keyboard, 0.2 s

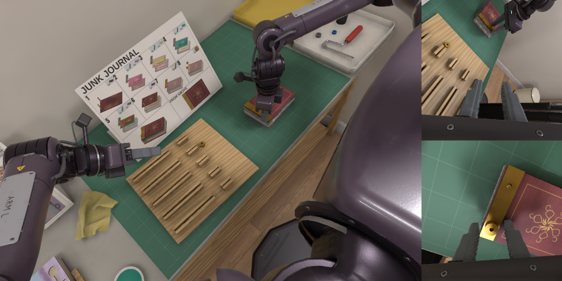R 79 774 559, -1 100 0, 29 0 96, 34. L -218 581 330, 73 57 39, 68 -67 -29, 26. Base. Camera 831, -11 85 51, 99 13 0

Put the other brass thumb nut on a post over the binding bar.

R> a1 r10
